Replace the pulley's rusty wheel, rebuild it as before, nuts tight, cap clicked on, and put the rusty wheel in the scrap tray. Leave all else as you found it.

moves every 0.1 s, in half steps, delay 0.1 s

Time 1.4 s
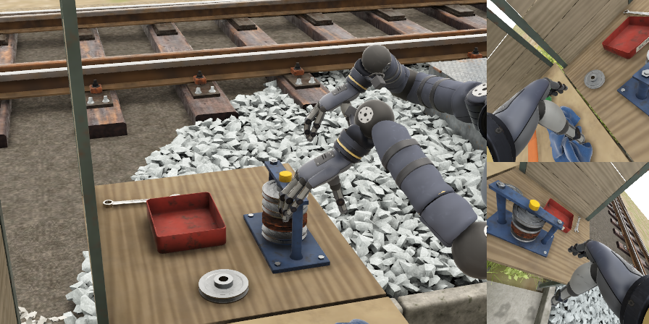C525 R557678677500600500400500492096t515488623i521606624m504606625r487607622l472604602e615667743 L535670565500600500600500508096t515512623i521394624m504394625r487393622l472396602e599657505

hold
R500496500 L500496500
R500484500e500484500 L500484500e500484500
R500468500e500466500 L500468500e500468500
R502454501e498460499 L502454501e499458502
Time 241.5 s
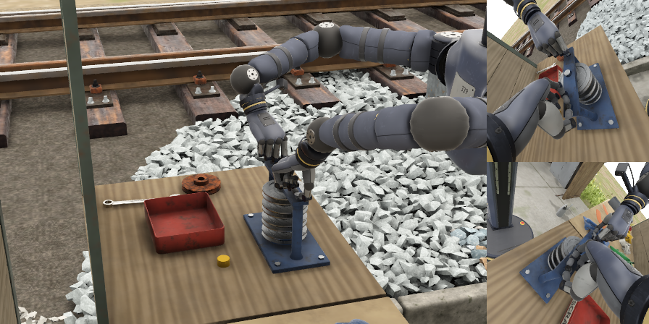C525 R518688655500600500546500411005t518532607i518559609m507544564r490541557l478541552e557629731 L530688610500600500547500412004t518468607i521441608m507456563r490459557l479459552e581615525

R499500502500558500500m500501499r499501499l500501499 L499500502500560500500
R499500502500568500500 L499500502502570501500r500498499l500499499
R499500504499582502500e530462542 L499498502500582500500
R499500504499580502500r500501499e526440528 L501498503500582500500
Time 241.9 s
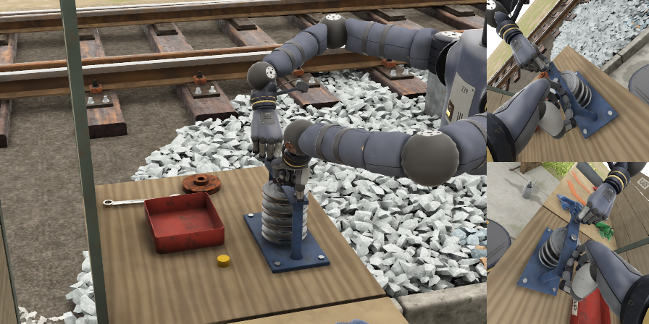C525 R518688655500600501503501400005t518532607i518559609m507545563r490542556l478541551e561627738 L530688610500600500504500400005t518468607i521441608m507455563r490458556l478458551e579625526

R499500504500568500500 L501498503500568500500
R499500504500558500500e512440498 L502498501500558500500
R501500503500554500500 L502498501500556500500
R501500503501554498500e505464493 L502500501500556500500
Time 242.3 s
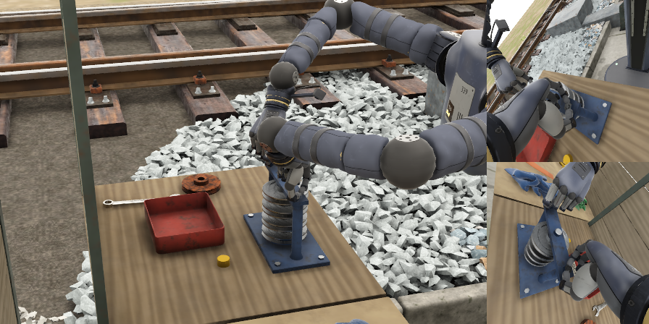C525 R517688656499600500451500413005t519532607i518559609m507545563r490543556l478542551e566611741 L530688610500600501451501413005t518467606i521440609m507455563r490457556l478458551e570631536

R501500503501554498500e501500503 L502500501500554500500
R501500503500556500500e497528507 L502498501497554501500
R501500503500558500500e493540506 L502498501497556501500
R501500503500570500500e486552497 L502500501499570502500
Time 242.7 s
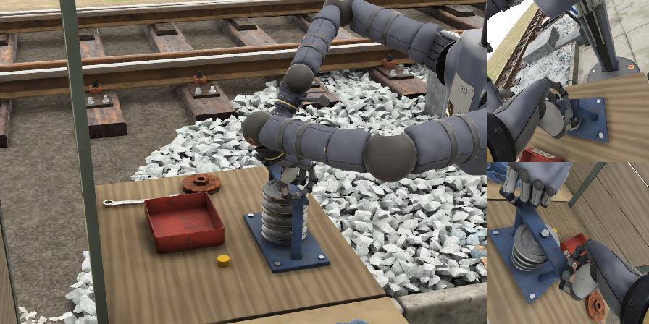C525 R518688656500600500423500436005t519532607i518559609m507545563r490543556l478542551e566612742 L530688610500600500423500437005t518467606i521440609m507455563r490457556l478458551e566632544

R503500503500592500500 L503500499500590500500e472494571
R503500503500606500500 L503500499500602500500
R503500503500610500500 L503500499500606500500e479470573
R503500503502582501500 L503498499500580500500
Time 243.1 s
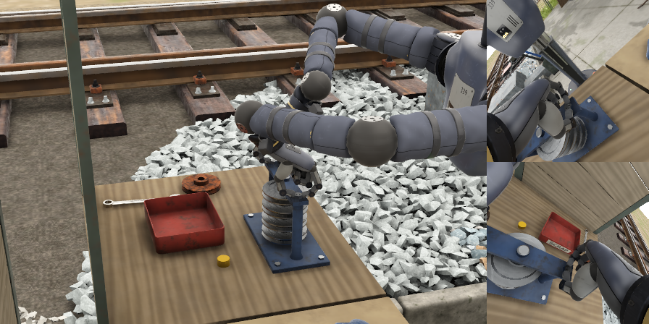C525 R518689656500600499400500500005t519532607i518559609m507545563r490543556l478542551e561619736 L531688611500600501400500500005t518467606i521440609m507455563r490457556l478458551e560631558

R502500501502536501500 L501498498497536501500
hold
L500498500500500500500
hold
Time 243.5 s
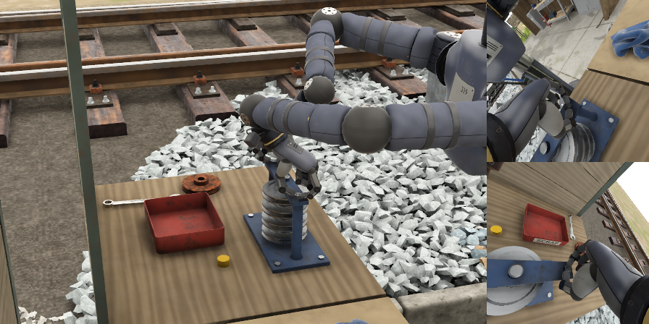C525 R518689656499600500403499526005t519532607i518559609m507545563r490543556l478542551e556620727 L531688610500600500404500526005t518467606i521440609m507455563r490457556l478458551e559627565

Rt499510495 Lt503492496i500513492
Rt499505498i501494497 L500498500500498500500t501496498i500506497
R501500503500498500500t500499500i500500501 L500500500500496500500t500501500i501500500
R501500503500494500500t500498500i500502500 L500500500500492500500t499502500i501498500
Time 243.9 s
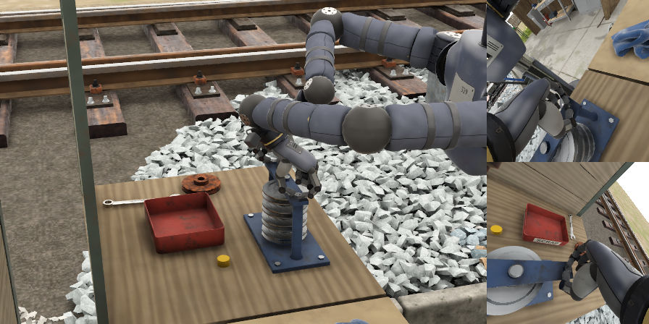C525 R518688656500600500403500526005t519532607i518559609m507545563r490543556l478542551e556619727 L531688610500600500403500526005t519468607i520440609m507455563r490457556l478458551e559627564

R500500500500488500500t500497500i500503500 L500500500500488500500t500503500i501497500
R498500499498464499500t500496500i500504499 L499500502500466500500t500504501i500496500e505502483
R498500499498430499500t499492500i499510499m500499503r500499502l500499502 L499500502500430500500t499508501i499491499m500501503r500502502l500501502
R500498500500408500500t499494500m500499506r500499503l500499503 L498500499500408500500i498492499m500501507r500501504l500501503
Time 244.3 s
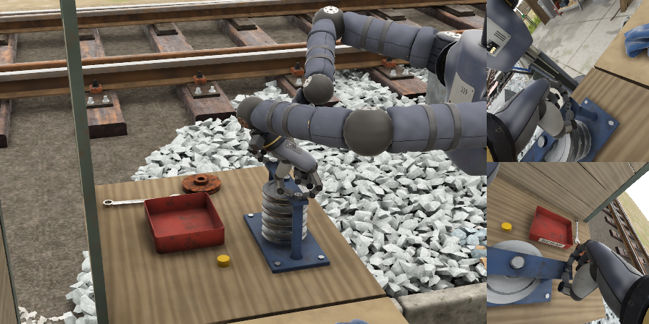C525 R518689657500600500400500505011t519528607i518563609m507545563r490543556l478541551e558620731 L531688610500600500400500505011t518472607i521436609m507455563r490457556l478458551e559628563

R501498498500404500500t498497499i499506499r500498507l501497504 L500500500500406500500t499504499i497495499m500502507r500503504l501502506
R499498497500410500500m500500506r500499506l501499505e529486540 L498498499502412501500m500500506r500501506l500501504e527492433
R499498497497422501500m499500505 L498498499502424501500m500500505r500501503
R499498497497432501500m499500504r500500502l500500503 L499500497502432501500i499500500r500500502l500500502
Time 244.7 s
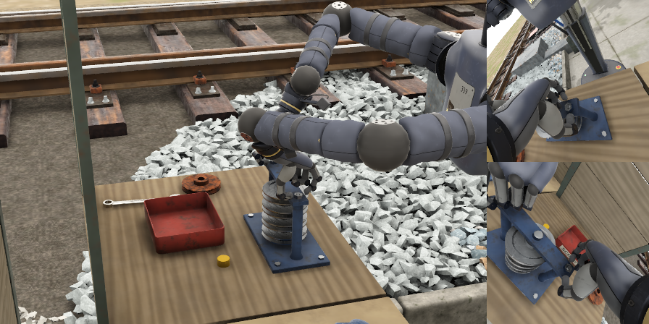C525 R518688656500600501423500436019t517523606i517571608m506544572r490541563l479539557e566618744 L530688611500600500423499436019t517477606i518430608m507457572r490460562l478460556e565628546

R498500499498436499500r500500502e506502507 L500502500500436500500r500500502e529496445
R497498497500436500500m500500501r500500502l500500502 L498500499500438500500
R499498497499436502500r500500502e494542500 L498498499502438501500r500500502l501500501e529488454
R501500498500434500500l501500501 L499498497502434501500r500500502
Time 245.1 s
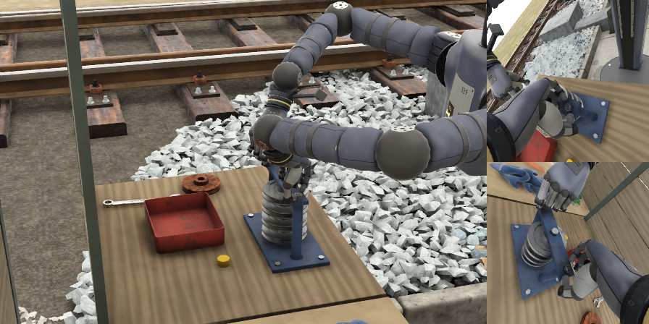C525 R517688656500600500462500408019t517523606i517571608m506544574r490540565l478539559e566623744 L530688610500600500462499408019t517477606i517430608m507457574r490460564l478460558e572627535

R502502501500424500500i500499500e483576483 L499500497500424500500l500500501e539474451
R501500496500414500500 L499500497500416500500
R503502499500420500500 L501498498502422501500l500501501e530454473
R501498498499430502500 L501498498503432499500
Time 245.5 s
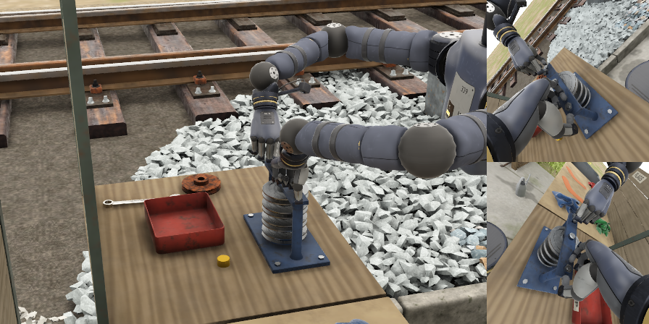C525 R518688656500600500512500401019t517523606i517570608m506544574r490540566l479539560e562633740 L530688610500600499513499401019t517477606i517430608m507457574r490460566l478460559e578622527

R501500498500438500500 L501500498500438500500e511426509
R500500500500444500500 L500500500500442500500
R502500501500448500500 L500498500500448500500e504436523
R502500501500452500500 L502500501501452498500e503474508
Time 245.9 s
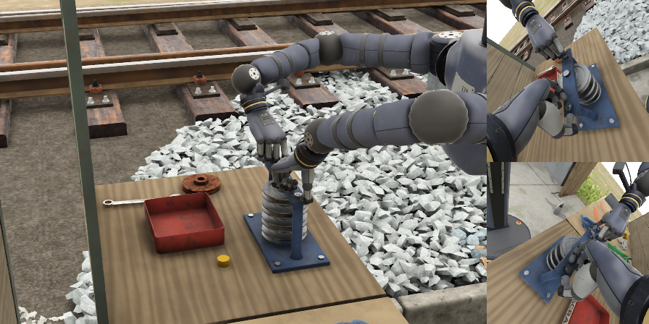C525 R518688655500600499555500417019t517523606i517570608m506544574r490540566l479539560e557636730 L530688609500600500555500417019t517477606i517430608m507457574r490460566l478461559e581607528

R501500498502452501500 L503500499501450498500e500516494
R501500498502440501500e478486442 L501502498500438500500e496546483
R501500498502426501500 L497500497499424502500
R501498498500416500500e479488423 L497498497499414502500
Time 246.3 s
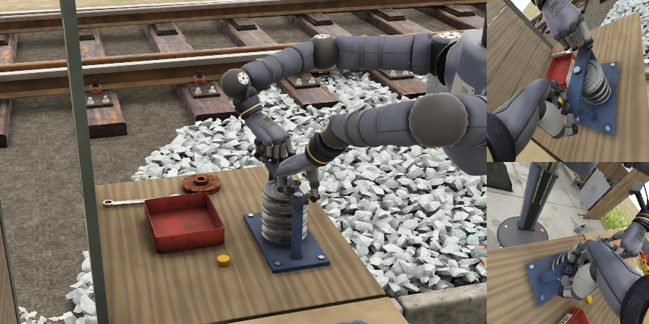C525 R518688655500600500585500447019t517523606i517570608m506544574r490540566l479539560e552636720 L530689609501600500585499447019t517477606i517430608m507457574r490460566l478461559e581609528

R504502501500408500500 L500498500500406500500
R503502503500402500500e486474428 L501498503500402500500
R502502501502400501500e491466436 L504500501500402500500e451506579
R500498500502402501500 L503500499498400499500
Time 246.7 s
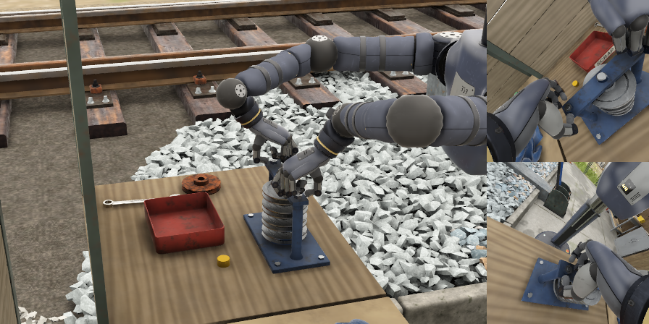C525 R519689655500600500597500524019t517523606i517570608m506544574r490540566l479539560e549630700 L530688609500600501597500524019t517477606i517430608m507457574r490460566l478461559e571612540

R502498501500402500500e499472470 L502500501498400499500e455506585
R503500503500424500500 L505502504498422499500
R501500503500464500500 L503500503498462499500
hold
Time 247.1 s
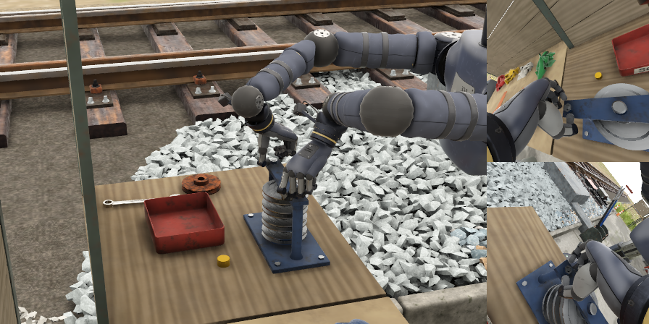C525 R519688656500600500572500570019t517523606i517570608m506544574r490540566l479539560e548626696 L531688609499600500572500570019t517477606i517430608m507457574r490460566l478461559e565614551

L501500498
hold
hold
Rt500504500i500496500 Lt500496500i500505500
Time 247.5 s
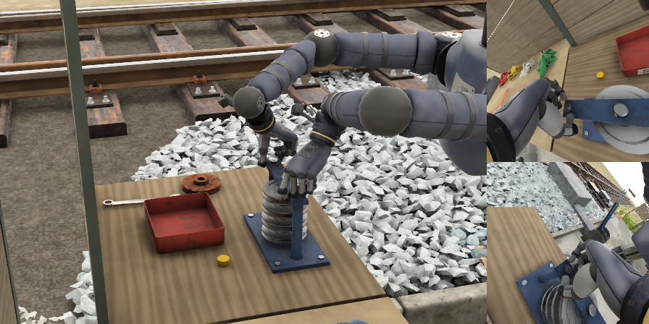C525 R519688655500600500571500570019t517523606i517570608m506544574r490540566l479539560e548626696 L531688609499600500571500571019t517477606i517430608m507457574r490460566l478461559e564614553

R501500498t500505500i500495500 L502500501t500495500
Li500505500
Ri501495500 Li501505500
Rt501502500i501495500 Lt501498500i501505500
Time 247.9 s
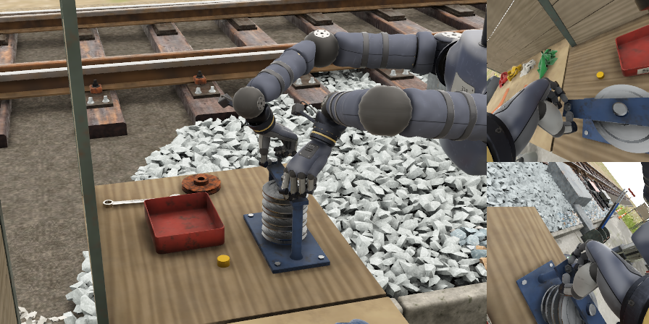C525 R519688655500600500571500570011t517528606i517565608m506544574r490540566l479539560e548627696 L531688609500600500571500571011t517472606i517436608m507457574r490460566l478461559e564614552

Ri501495500m500500501 Li501505500
Rt500503500i500495500 Lt500497500i500505500
R502500501500502500500t500503500i500495500 L500500500500502500500t500496500i500505500
R500500500500510500500t500504500i499500500 L500500500500510500500t500496500i500500499
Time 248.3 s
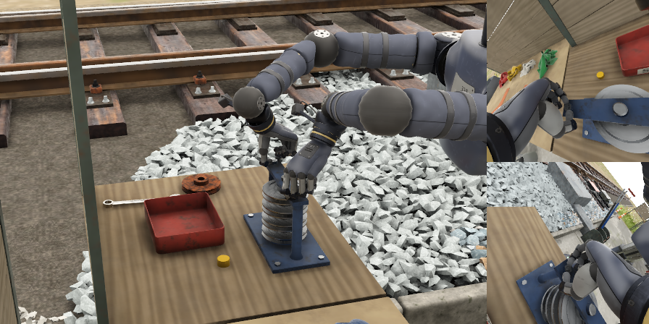C525 R519688655500600500571500570007t518530606i518560608m506544574r490540566l479539560e548627696 L531688609500600500571500570006t518470606i518440609m507457574r490460566l478461559e564614552

R500500500500522500500t500501499i500498498 L500500500500524500500t500499499i501503498
R500500500500552500500t500505497i501493496m500500497r500500498l500500498 L498500499500554500500t500495497i501507496m500500498r500500498l501499498
R498500499500582500500t501509495i502489494r500500497e500512522 L498500499500582500500t501491495i502512494m500500497r500500497e534490432
R498500499500596500500t501510495i502489494m500500497l501500497 L498500499500596500500t501489495i502512494m500500497l501500497
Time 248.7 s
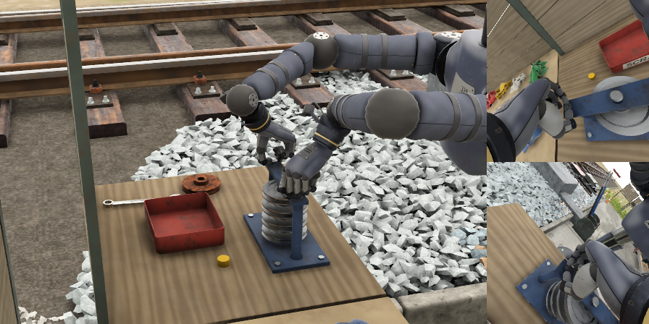C525 R519688655500600500589500546005t517532606i518560608m506544573r490540565l479539559e548628697 L531688609500600500589500546005t518469606i518441608m507457573r490460565l479461558e566613548

R498500499500600500500t501511495i502487494m500500497r500500497e505510552 L498500499500598500500t501488494i503513493m500500497r500500497l500500498e550498419
R497500501500600500500m500500497r500500497l501501497 L497500501500598500500m500500497r500500497l500500498
R497500501500596500500m500500497 L499500502502596501500i502513493m500500497r500500497l500500498e547494443
R499500502500584500500m500500497r500500497l500500498 L499500502502584501500m500500497r500500497l501499498
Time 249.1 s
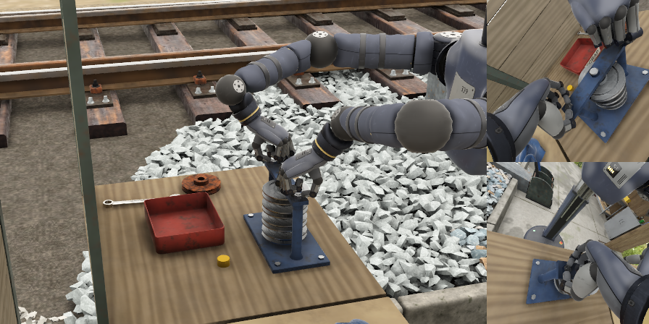C525 R518688655500600500597500474005t518532607i518560608m506544569r490540561l479540555e549631707 L530688609500600499597500474004t517468607i523441608m507456569r490460561l479460556e576613532

R499500502497570501500m500500497l500500498e518496568 L501500503500570500500e520474487
R499502502499564502500m500500497r500501497l500500498 L500500500500564500500m500500497r500499497l500499498
R499502502500560500500 L500500500500560500500
R499502502500556500500m500501497l500501498 L499500502500556500500e503522488
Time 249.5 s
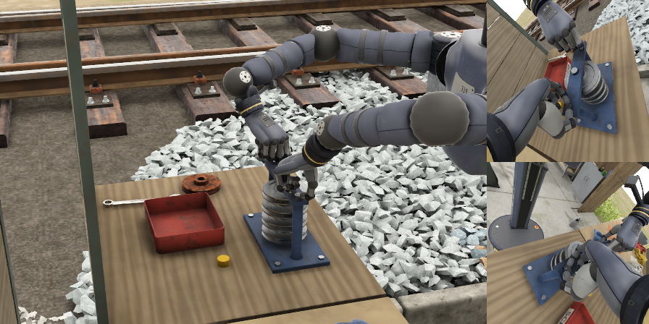C525 R518688655500600500566500425005t517532607i518559609m506544565r490541558l479540553e554631724 L530688610500600500566500425004t517468607i520441609m507456565r491459558l479459553e582608527

R501502503500554500500r499501498e523490550 L499500502502554501500t502489494m500499498r499499499l500499498e499562480
R501502503499558502500 L499500502502558501500e497576481
R501502503499566502500 L500500500500568500500
R501502503500572500500r500502499l500501500 L499500502500574500500m500499499r500499499
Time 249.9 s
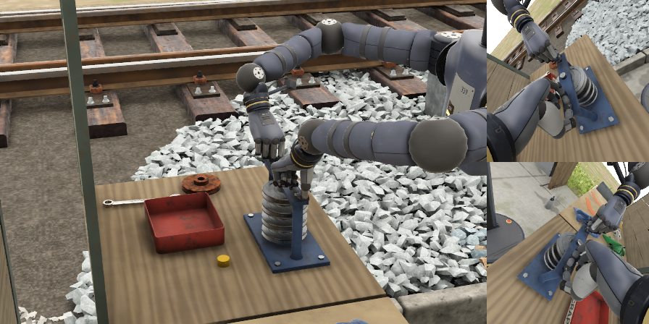C525 R517688655500600500526500403005t517532607i518559609m506545563r490542556l478541551e560628736 L530688610500600500527500404005t518468607i520441609m507455563r490458557l478458551e580621525

R501502503500576500500e530464542 L501500503500578500500
R501502503500580500500 L502500501499582502500
R501500503500576500500e520436515 L502500501499578502500e460522546
R504502501500566500500 L502500501500568500500
